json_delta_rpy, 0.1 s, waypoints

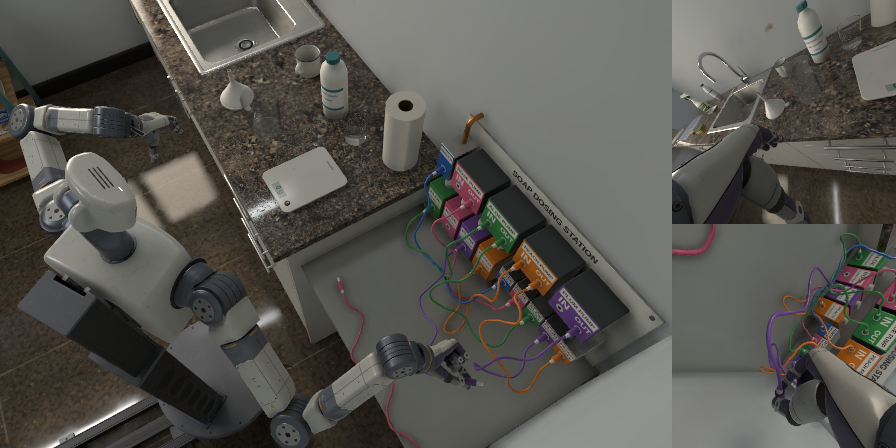R 191 -785 204, -9 -90 -43, 84 16 -51, 3, tips 16 35 124, 16 60 126, 7 45 63, -10 43 56, -22 42 50. L 402 198 272, 0 0 -100, -100 0 0, 96, tips 15 12 123, 21 -106 124, 4 -106 125, -13 -107 122, -28 -104 102. Base. Camera -152 -688 1375, 42 26 -87, 47 -88 -4

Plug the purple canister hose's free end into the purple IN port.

{"right": {"position": {"x": 39.8, "y": -24.7, "z": 37.6}, "rotation": {"roll": 1.6, "pitch": 8.7, "yaw": 18.5}, "grip": 0.00, "thumb": {"thumb_x": 0.8, "thumb_y": 11.6, "thumb_z": -3.4}, "index": {"index_x": 1.7, "index_y": -12.4, "index_z": -4.2}, "middle": {"middle_x": 0.0, "middle_y": 0.0, "middle_z": -0.1}, "ring": {"ring_x": 0.2, "ring_y": -0.4, "ring_z": 0.2}, "little": {"little_x": 0.5, "little_y": -0.2, "little_z": 0.1}}, "left": {"position": {"x": 0.5, "y": -0.5, "z": -0.1}}, "base": {"forward": 0.2, "left": -0.2, "turn_left": 0.0}}
